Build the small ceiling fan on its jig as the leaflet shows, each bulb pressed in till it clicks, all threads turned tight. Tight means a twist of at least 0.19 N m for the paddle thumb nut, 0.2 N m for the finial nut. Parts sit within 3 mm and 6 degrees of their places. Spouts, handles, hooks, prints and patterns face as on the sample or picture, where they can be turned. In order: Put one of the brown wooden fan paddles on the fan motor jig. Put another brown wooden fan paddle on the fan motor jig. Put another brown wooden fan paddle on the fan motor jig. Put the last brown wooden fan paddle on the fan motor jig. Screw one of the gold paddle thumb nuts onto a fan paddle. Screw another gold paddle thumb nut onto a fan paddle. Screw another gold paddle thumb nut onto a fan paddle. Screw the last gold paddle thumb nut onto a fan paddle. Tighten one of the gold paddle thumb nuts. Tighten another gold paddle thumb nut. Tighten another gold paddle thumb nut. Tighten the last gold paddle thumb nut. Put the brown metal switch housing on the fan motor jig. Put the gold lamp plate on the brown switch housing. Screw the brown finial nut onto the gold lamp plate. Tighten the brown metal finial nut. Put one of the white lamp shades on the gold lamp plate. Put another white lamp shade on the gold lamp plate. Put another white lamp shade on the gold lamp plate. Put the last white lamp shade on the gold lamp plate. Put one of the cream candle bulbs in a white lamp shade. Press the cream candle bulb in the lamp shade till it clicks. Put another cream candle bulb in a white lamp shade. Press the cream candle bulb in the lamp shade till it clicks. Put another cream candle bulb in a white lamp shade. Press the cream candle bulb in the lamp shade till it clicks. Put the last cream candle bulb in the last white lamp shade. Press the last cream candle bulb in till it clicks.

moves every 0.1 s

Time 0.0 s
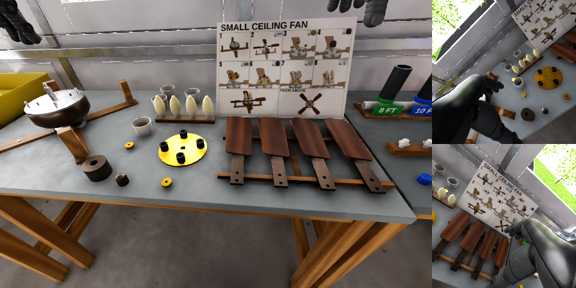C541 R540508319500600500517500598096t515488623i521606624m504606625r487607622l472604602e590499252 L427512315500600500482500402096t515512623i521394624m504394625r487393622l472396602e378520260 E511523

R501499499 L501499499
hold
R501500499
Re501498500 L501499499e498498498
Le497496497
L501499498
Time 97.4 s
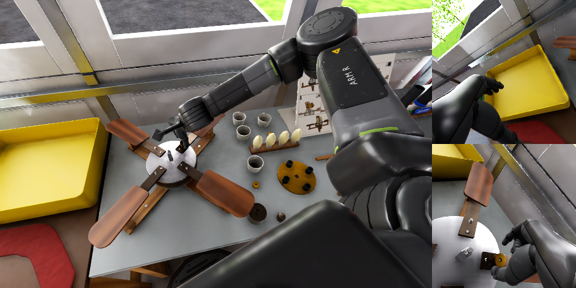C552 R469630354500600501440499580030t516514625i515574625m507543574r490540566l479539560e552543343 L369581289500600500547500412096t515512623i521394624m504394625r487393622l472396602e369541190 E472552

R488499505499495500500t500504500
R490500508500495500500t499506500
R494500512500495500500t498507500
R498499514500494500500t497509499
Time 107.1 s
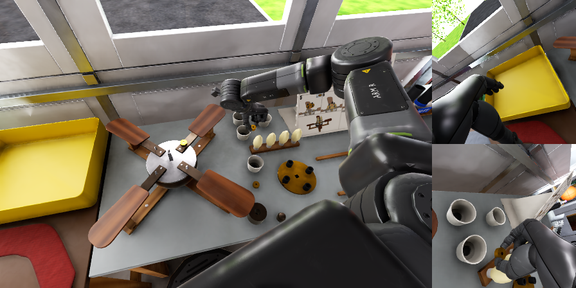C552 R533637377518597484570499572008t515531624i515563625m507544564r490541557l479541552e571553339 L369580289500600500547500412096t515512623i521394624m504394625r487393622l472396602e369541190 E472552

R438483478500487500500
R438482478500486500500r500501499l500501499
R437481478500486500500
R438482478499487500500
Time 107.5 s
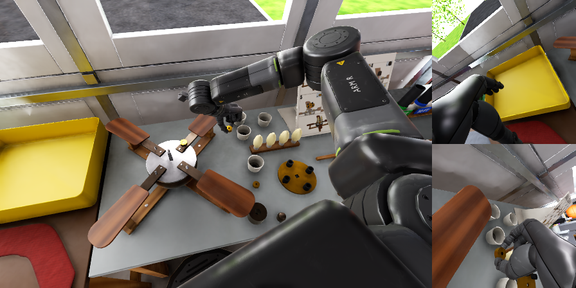C552 R509630368521597487555499583008t515531624i515563625m507545563r490542556l478542551e556550342 L369580289500600500547500412096t515512623i521394624m504394625r487393622l472396602e369540190 E472552

R438482478500487501500
R439482478500487501500
R439481478500486501500
R439482478500486500500
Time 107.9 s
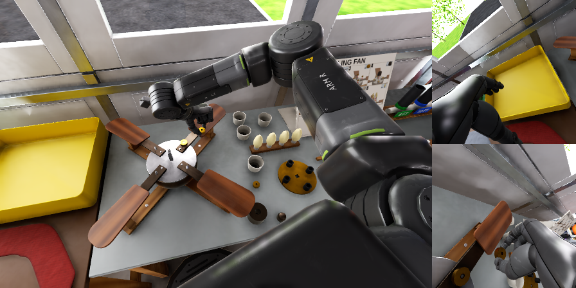C552 R484623360522597491539500592008t515531624i515563625m507545563r490542556l478542551e537548342 L369580289500600500547500412096t515512623i521394624m504394625r487393622l472396602e370541190 E472552

R439482478500487500500
R440485478500488500500
R440487478500488501500
R447496481500491501500
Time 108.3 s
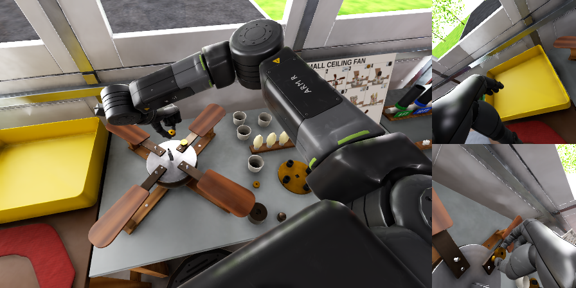C552 R460617352524597495523500597008t515531624i515563625m507545563r490542556l478542551e518546338 L369580289500600500547500412096t515512623i521394624m504394625r487393622l472396602e370541190 E472552

R457508485500495501500
R474518490500498500500
R489522495
R499517499
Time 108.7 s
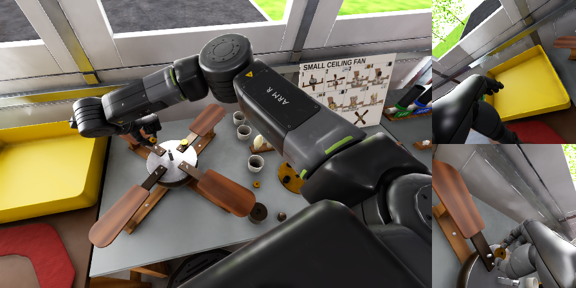C552 R448623347525597496518500598008t515531624i515563625m507545563r490542556l478542551e507551332 L370580289500600500547500412096t515512623i521394624m504394625r487393622l472396602e370540190 E472552

R502509500
hold
hold
hold
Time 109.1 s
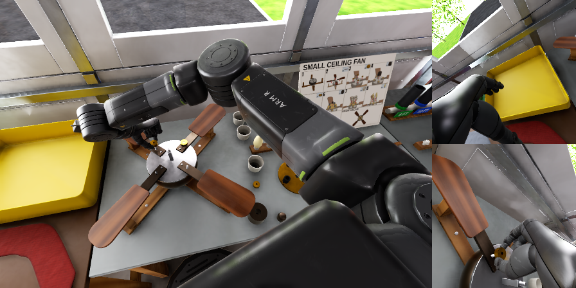C552 R447625347524597496518500598008t515531624i515563625m507545563r490542556l478542551e506552332 L370580289500600500547500412096t515512623i521394624m504394625r487393622l472396602e370540190 E472552

hold
hold
R502499500
R503499500
hold
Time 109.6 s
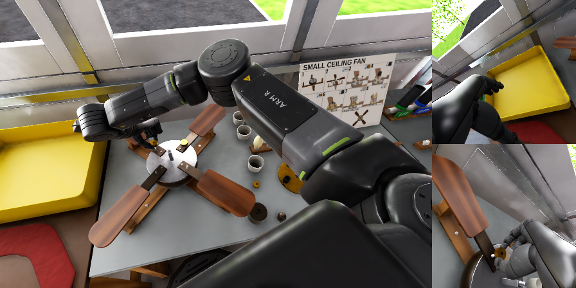C552 R448625347524597496518500598008t515531624i515563625m507545563r490542556l478542551e506552332 L370580289500600500547500412096t515512623i521394624m504394625r487393622l472396602e370540190 E472552

hold
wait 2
R501500498
R501501498501500500500
R502502498
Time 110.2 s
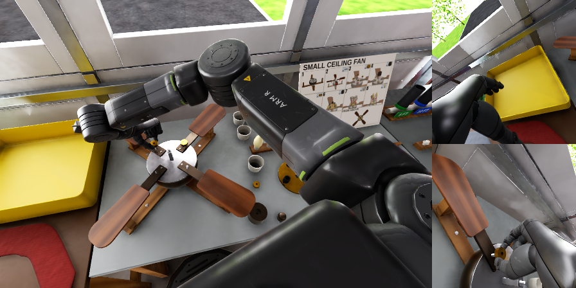C552 R448626347524597496518500598008t515531624i515563625m507545563r490542556l478542551e506552332 L370580289500600500547500412096t515512623i521394624m504394625r487393622l472396602e370540190 E472552

R502502499
R502502499
R501502499
R501502499
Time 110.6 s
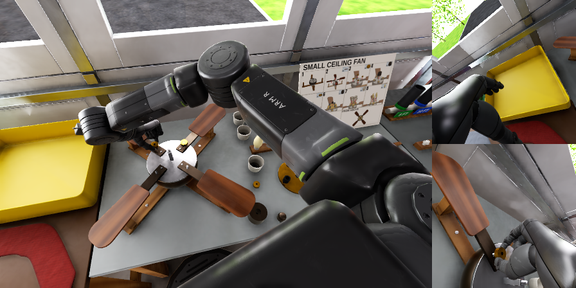C552 R448627347524597496518499598008t515531624i515563625m507545563r490542556l478542551e506553332 L370580289500600500547500412096t515512623i521394624m504394625r487393622l472396602e370540190 E472552

R501502500
R501502500t501519493r500501500
R501502500
R502502500
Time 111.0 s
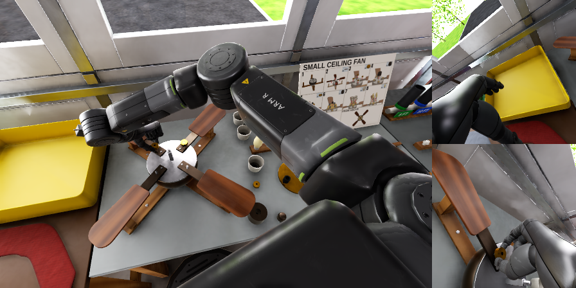C552 R448628347524597496518499598008t515531624i515563625m507545563r490543556l478542551e506554332 L370580289500600500547500412096t515512623i521394624m504394625r487393622l472396602e370540190 E472552

R502502500
hold
hold
R501500500500507500500
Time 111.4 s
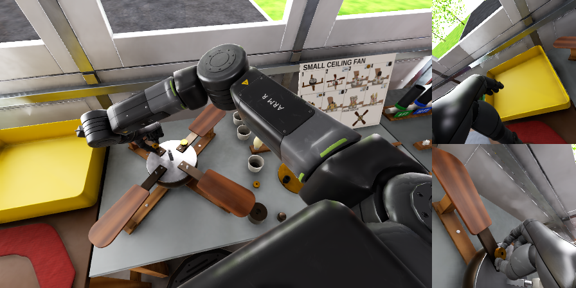C552 R448629347524597497518499598008t515531624i515563625m507545563r490543556l478542551e506554332 L370580289500600500547500412096t515512623i521394624m504394625r487393622l472396602e370540190 E472552

R501500500500515500500
R501500501500527500500e488523489
R502500501500537501500e483532485
R503500501500548500500
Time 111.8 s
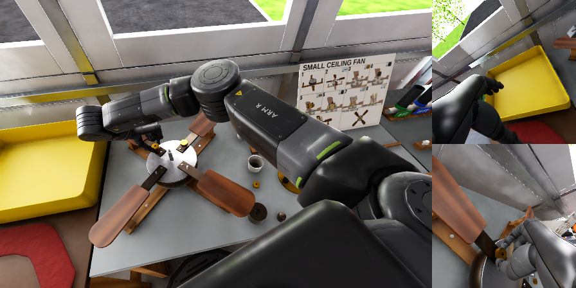C552 R448629347522597489548499587008t513531624i515563625m507545563r490543556l478542551e501562328 L369580290500600500547500412096t515512623i521394624m504394625r487393622l472396602e370540190 E472552

R503500501500553500500
R503500500500550500500
R503500499500542500500t504520494
R502499499500527500500
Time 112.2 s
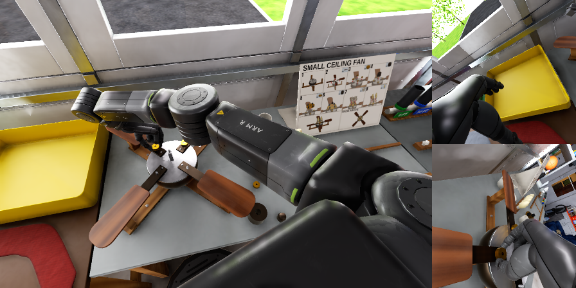C552 R448630347511597478592499539008t513531624i515563625m507545563r490543556l478542551e490567318 L370580289500600500547500412096t515512623i521394624m504394625r487393622l472396602e370541190 E472552

hold
hold
hold
R507499506501495501500t502512497i502489497
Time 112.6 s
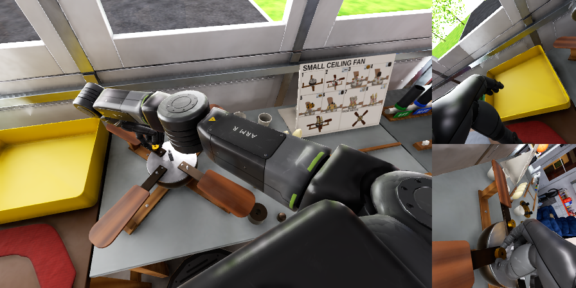C552 R448630347508597477596499529008t514531624i515563625m507545563r490543556l478542551e487567314 L370580289500600500547500412096t515512623i521394624m504394625r487393622l472396602e370541190 E472552

R514498512502491501500t500502500i500498500
R518498516504489502500t500500499i500501500e530493531
R519498516506490502500t501503499i499505501
R519499512507490503500t502508498i499505500
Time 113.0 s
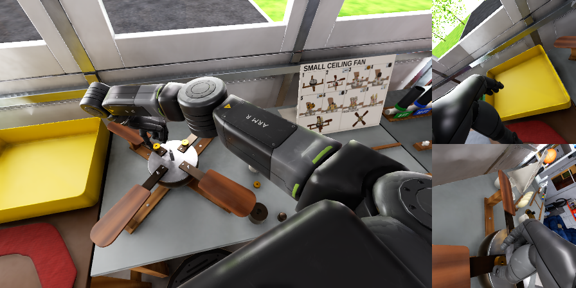C552 R452629352508598482591500541024t513515625i515563625m507544563r490543556l478542551e498565325 L370581290501600500547500412096t515512623i521394624m504394625r487393622l472396602e371540191 E472552

R520499507507490503500t501512498i500504500e529491523
R518500499506489503500t497509498i500508500m500500502r500499502l500499502e526487519
R513499492506488503500t493504499i500508501m500500506r500497504l500499503e520483514
R505498488506488504500t494498499r500498506l501498506e512483509
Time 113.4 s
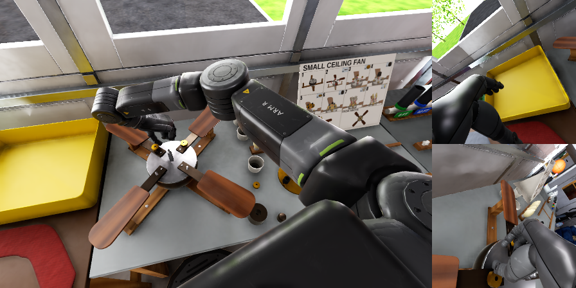C552 R457629352506599491585500552018t516525624i515571625m507544565r490541558l478541552e507560331 L370580289500600500547500412096t515512623i521394624m504394625r487393622l472396602e370541189 E472552

R499499487506488504500t496496500i500503500m499500506r500499504l501499503e506486505
R493500488505489504500t497494500m499500505l500500502e503492502
R489500491504489504500t498491501m499499505r500500502l500500502
R486500495502489503500t501489502m500500502
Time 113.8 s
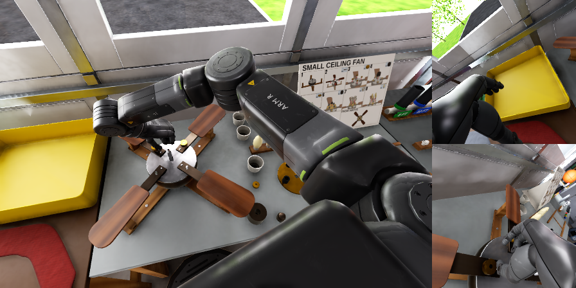C552 R455629349501600499577499564017t510527622i515574625m506544573r490540562l478540556e509556334 L369580289500600500547500412096t515512623i521394624m504394625r487393622l472396602e369541190 E472552

R485499499501489501500t503488502m500500502r500500502
R486499504500489500500t506490502r500500502l500500501
R490499510500489500500t507495501r500500502l500500501
R496499512500489500500t503501500r500500502
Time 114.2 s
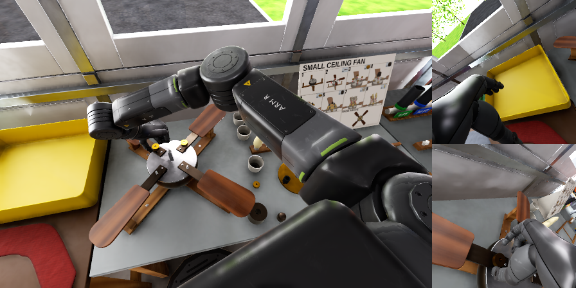C552 R450629350501600500566500575030t515514625i515574625m506544574r490540565l478540558e507555332 L369580289501600500547500412096t515512623i521394624m504394625r487393622l472396602e370541190 E472552

R502499514500490501500t501504500
R506499513500490501500t500505500l501499501e511500506
R509498513501490500500t499506499e515501507
R512499510501489500500t498510499
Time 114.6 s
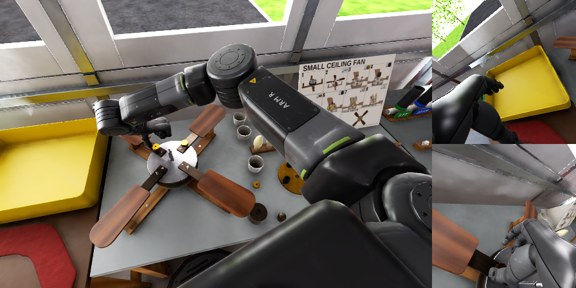C552 R450630355500600500555500584033t519511625i515574625m506544574r490540566l479539559e511555335 L370581290500600500547500412096t515512623i521394624m504394625r487393622l472396602e370541190 E472552

R514500506500490500500t496511499
R513500498500489500500t493510499
R511500493500489499500t489511499
R507500487500489499500t487508499
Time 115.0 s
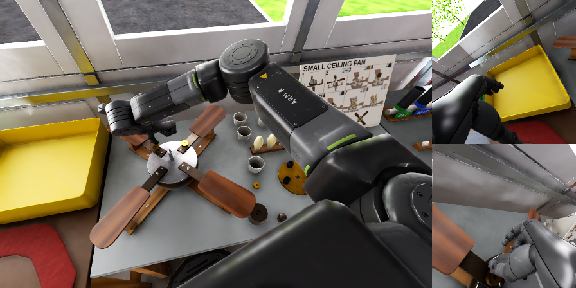C552 R454630356500600501543500590018t521526624i515574625m506544574r490540566l479539559e517554337 L370581289500600500547500412096t515512623i521394624m504394625r487393622l472396602e370541190 E472552

R500499484499489500500t488500499
R494500485500489500500t492495500
R489500488500488500500t495491501
R486500492500488500500t499489502
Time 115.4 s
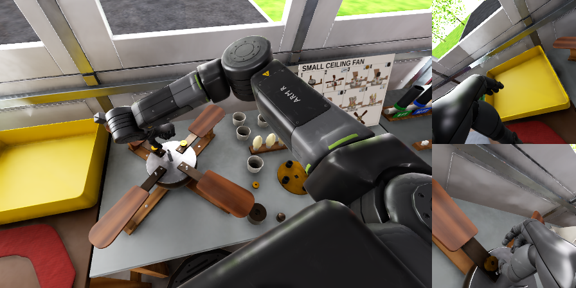C552 R451630351500600500530500596015t507530622i515574625m506544574r490540566l479539559e517553337 L369581289500600500547500412096t515512623i521394624m504394625r487393622l472396602e369541190 E472552

R486500497500489500500t503487502
R487500503500490500500t508490502
R490499508500490500500t511495502
R494499513500490501500t511499501
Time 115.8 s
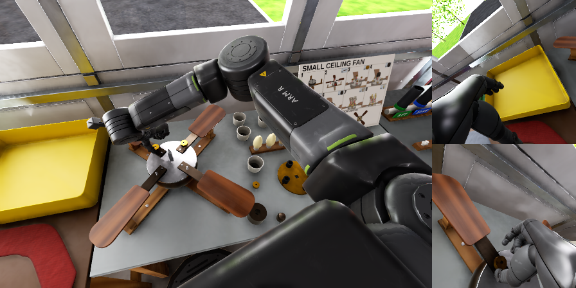C552 R447630352501600500515500599032t509512624i515574625m506544574r490540566l479539559e516553337 L369581290500600500547500412096t515512623i521394624m504394625r487393622l472396602e370541190 E472552

R498499516500489501500t510504501
R503499516500490501500t507508500
R507499513501490500500t503511500
R510499508501490500500t498512499
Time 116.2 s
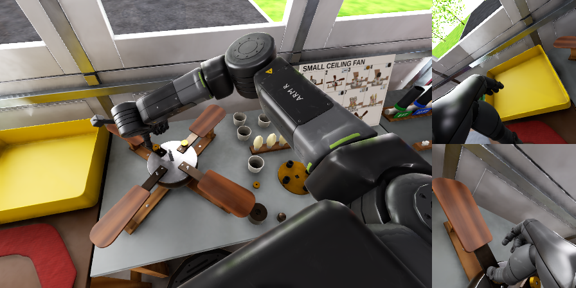C552 R446630357500600500501500600031t523513625i515574625m506544574r490540566l479539559e520552338 L370581290500600500547500412096t515512623i521394624m504394625r487393622l472396602e370541190 E472552

R511499502501489500500t494511499
R512499495501489500500
R510499488502489500500t490501500
R505500484502489500500t490497500
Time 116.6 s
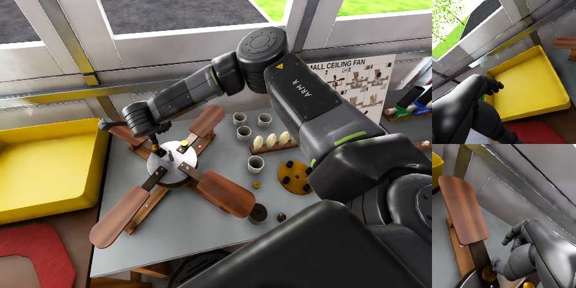C552 R449630356500600502487498599014t520530623i515574625m506544574r490540566l479539559e525550340 L370581289500600500547500412096t515512623i521394624m504394625r487393622l472396602e370541190 E472552

R500500482501489500500t491491501
R495500483501489500500t494487502
R492500485501489501500t499483503
R493500489t503483503
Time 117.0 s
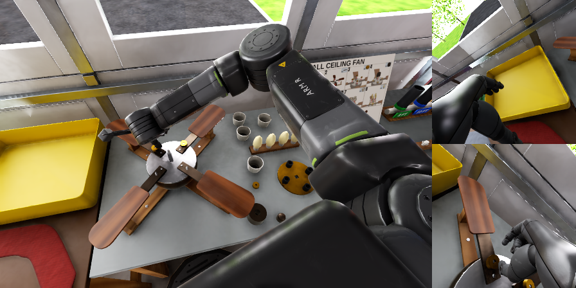C552 R448630351500600504473496596019t505525623i515574625m506544574r490540566l479539559e526549340 L369581289500600500547500412096t515512623i521394624m504394625r487393622l472396602e369541189 E472552

Rt509486502
Rt509494501
R501499500500500500500t504502500
Rt502506499
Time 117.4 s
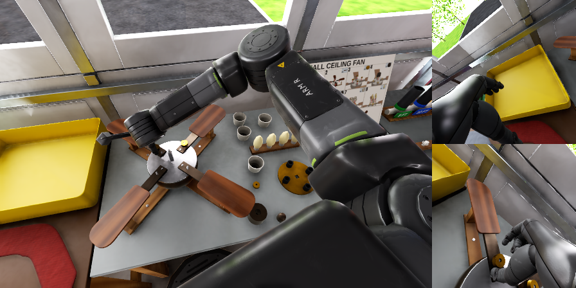C552 R447630350499600504471496596031t515513625i515574625m506544574r490540566l479539559e526549340 L369581289501600500547500412096t515512623i521394624m504394625r487393622l472396602e370541190 E472552

hold
R499499500501499501500t500505499
R494498501501496501500t500504500
R490498503502494501500t500505500
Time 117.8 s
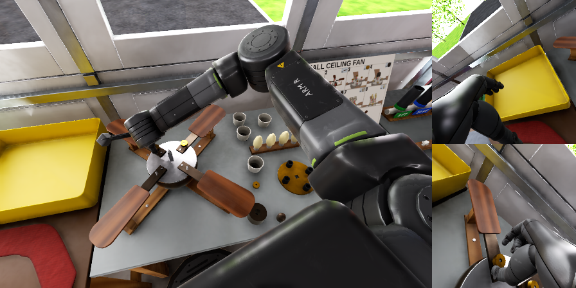C552 R446630350498600505469495595029t514515624i515574625m506544574r490540566l479539559e525549340 L369581290500600500547500412096t515512623i521394624m504394625r487393622l472396602e369541190 E472552

R490498508502493501500t501506500
R493499511502494501500t500507500
R496498515503494501500t500509499
R501499515502493500500t498510499
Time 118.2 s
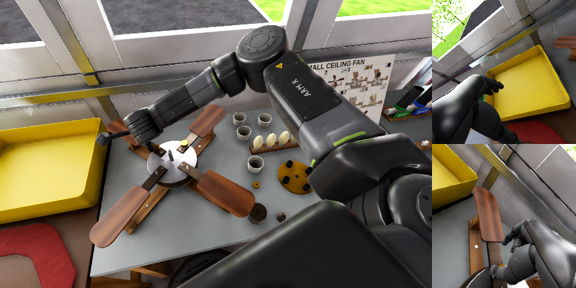C552 R442630353497600507461492592028t519516625i515574625m506544574r490540566l479539559e525549340 L369581290500600500547500412096t515512623i521394624m504394625r487393622l472396602e370541190 E472552

R506499514501493500500t496509499
R510499509500493500500t494505499
R512500501500493500500t494501500
R512499495500493500500t499497500
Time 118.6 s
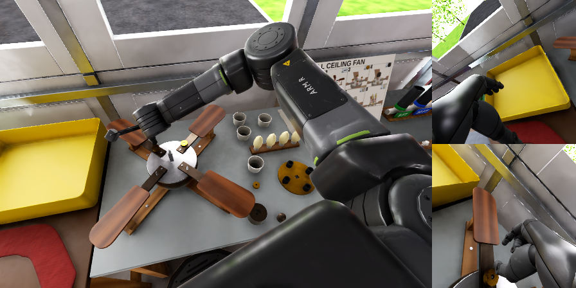C552 R444630356496600507452492587018t514526623i515574625m506544574r490540566l479539559e529548341 L369581289500600500547500412096t515512623i521394624m504394625r487393622l472396602e370541190 E472552

R511499490500493500500t500494501
R508499487500493501500t501492501
R504500484500493501500t501490501
R500500483500493501500t503488502
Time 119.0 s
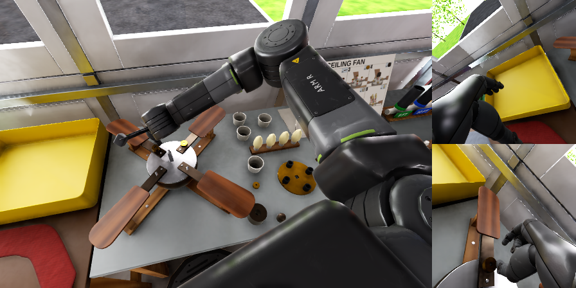C552 R447629353495600508445491583017t511527623i515574625m506544574r490540566l479539559e534548341 L369581289500600500547500412096t515512623i521394624m504394625r487393622l472396602e370541189 E472552

R496500484501493501500t506487502
R491500487501493501500t509489502
R487499494501494501500t509495501
R487499501501494500500t503501500
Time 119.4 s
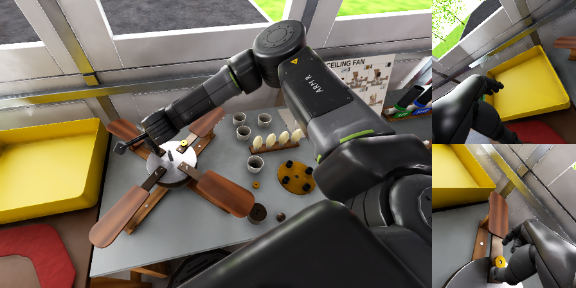C552 R444629349493599508437489577032t517513625i515574625m506544574r490540566l479539559e532548342 L369581289500600500547500412096t515512623i521394624m504394625r487393622l472396602e369541190 E472552

R489499507500494501500t499505499
R492499509500493501500t497507499
R495498512500494501500t497508499
R499498513501494500500t495509499
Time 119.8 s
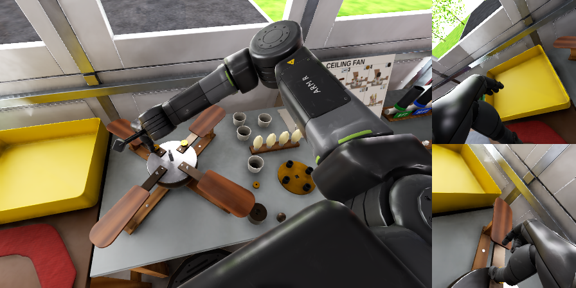C552 R440630351492599508431489571030t520514625i515574625m506544574r490540566l479539559e531548342 L369581290500600500547500412096t515512623i521394624m504394625r487393622l472396602e370541190 E472552

R504499513501494500500t494509499
R510499509501493500500t492506499
R514499503500493500500t492502500
R516499497500493500500t494498500
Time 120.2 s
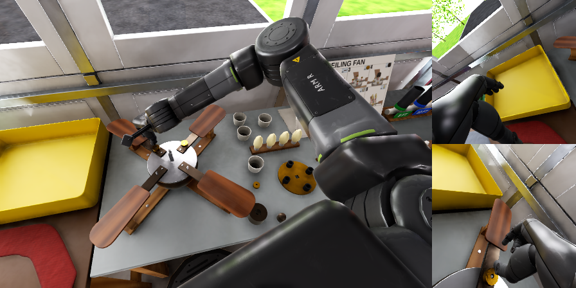C552 R442629354492599508425489565019t514526623i515574625m506544574r490540566l479539559e535547342 L369581290500600500547500412096t515512623i521394624m504394625r487393622l472396602e370541190 E472552

R514499491500493501500t497496501
R511500488500493500500t499493501
R506500486500493500500t501492501
R501500486500493500500t504491501
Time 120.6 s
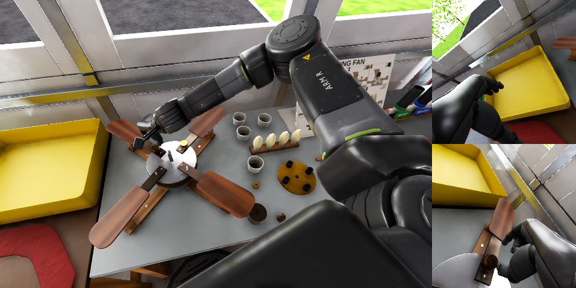C552 R445629351491599507419488558020t508524623i515574625m506544574r490540566l479539559e539546342 L369581289500600500547500412096t515512623i521394624m504394625r487393622l472396602e369541190 E472552

R496499486500493501500t506492501
R492499489500493501500t508495501
R488499493500493501500t509499501
R484499497500493500500t508503501
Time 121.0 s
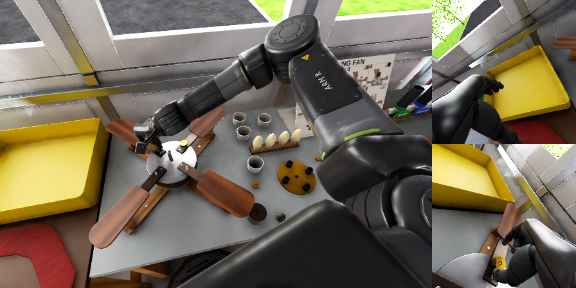C552 R443630348490599506414488549033t512512624i515574625m506544574r490540566l479539559e538546342 L369581289500600500547500412096t515512623i521394624m504394625r487393622l472396602e369541190 E472552

R480498499500494500500t506506500
R482498505500494500500t503509500
R488498513500494501500t500509500
R497499517500493501500t498504500e497496499
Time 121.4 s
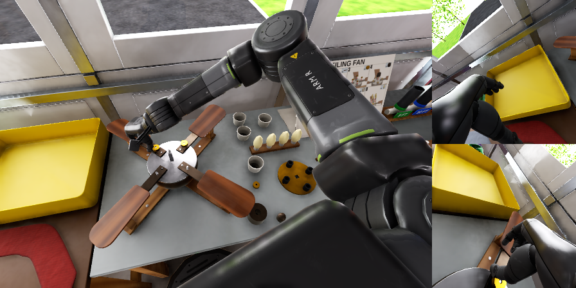C552 R437629349489599505410488542026t519518625i515574625m506544574r490540566l479539559e532544341 L369581289500600500547500412096t515512623i521394624m504394625r487393622l472396602e370541190 E472552

R507499517500493501500t497501499e506499501
R515498513500493500500e514501502 Le500501500
R521498507500494500500t498499500
R522499499500494500500
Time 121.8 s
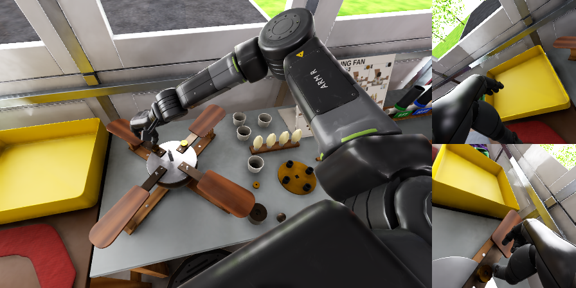C552 R441629354489599504406488533025t516520624i515574625m506544574r490540566l479539559e536543342 L369581289500600500547500412096t515512623i521394624m504394625r487393622l472396602e370541190 E472552

R520498492500494501500
R515500485499493497500
R510502479497493490500e482474494
R505502482497494488500e473472492
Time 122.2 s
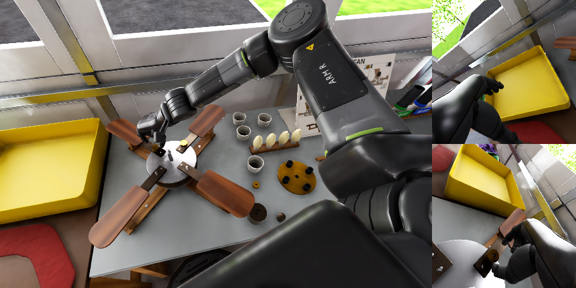C552 R446630349493600502403493525025t515519625i515574625m506544574r490540566l479539559e537538341 L369580289500600500547500412096t515512623i521394624m504394625r487393622l472396602e369541190 E472552

R502501489498497492500e482483494
Re493492497
hold
hold
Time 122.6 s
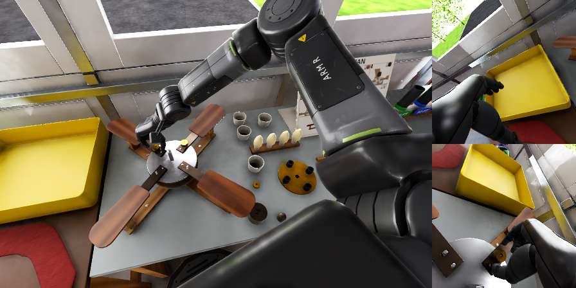C552 R447630347500600500403500522025t515519625i515574625m506544574r490540566l479539559e533533340 L369580289500600500547500412096t515512623i521394624m504394625r487393622l472396602e370541190 E472552

R504484500t500499500i500501500e510497501
R509471499500501500500e526497503
R529469498500507500500e549504505
R550481496500516500500e564512504
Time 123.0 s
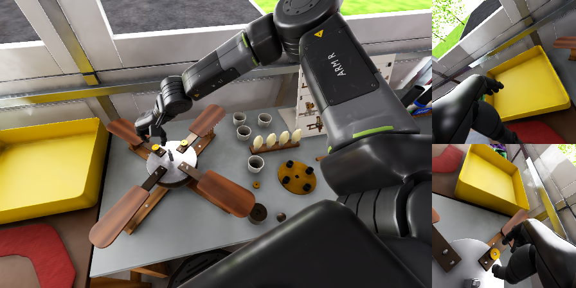C552 R451622347500600500403500525026t515518625i515575625m506544574r490540566l479539559e543533341 L369581289500600500547500412096t515512623i521394624m504394625r487393622l472396602e370541190 E472552

R560493497500526500500
R558498497500534500500
R553503497500538500500
R551505497500540500500
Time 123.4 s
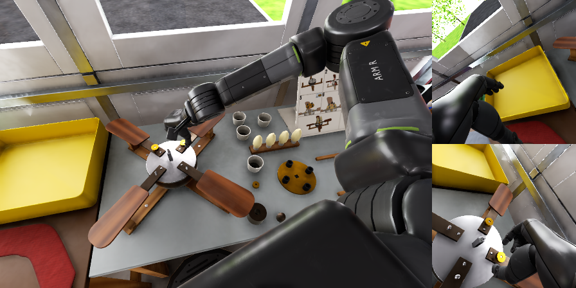C552 R473620346500600500421500562026t515518625i515575625m506544574r490540566l479539559e564540340 L369580289500600500547500412096t515512623i521394624m504394625r487393622l472396602e369541190 E472552

R550506497500540500500
R551507497500540500500
R551507497500539499500e517509496
R552507498500539499500e514507495
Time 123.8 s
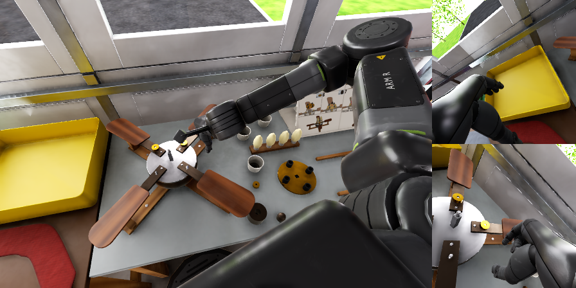C552 R493623345499600500464499593026t515518625i515575625m506544574r490540566l479539559e575546338 L369580289500600500547500412096t515512623i521394624m504394625r487393622l472396602e369541190 E472552

R552507498500539499500e513506496
R552508497499540499500
R551507496499539499500
R551508496499539499500
